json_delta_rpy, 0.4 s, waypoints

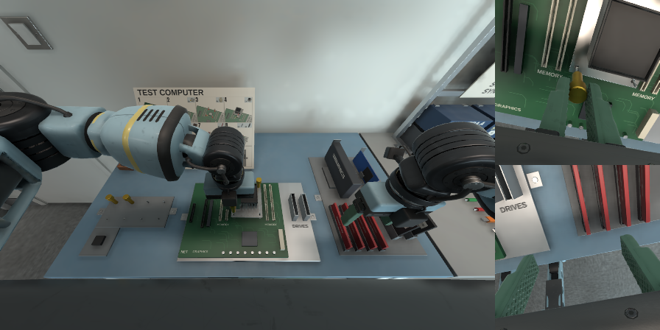R 326 -271 158, 0 0 -100, 1 -100 0, 84. L 393 41 100, 0 0 -100, 3 -100 0, 17. Base. Head 0 50. Camera 181 0 525, 64 0 -77, 0 -100 0

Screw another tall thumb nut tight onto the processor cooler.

{"right": {"position": {"x": 0.1, "y": 0.1, "z": -0.1}}, "left": {"position": {"x": 0.0, "y": 0.0, "z": -15.8}, "grip": 0.00}, "base": {"forward": 0.0, "left": -0.1, "turn_left": 0.0}, "head": {"pan": 0.1, "tilt": 0.0}}
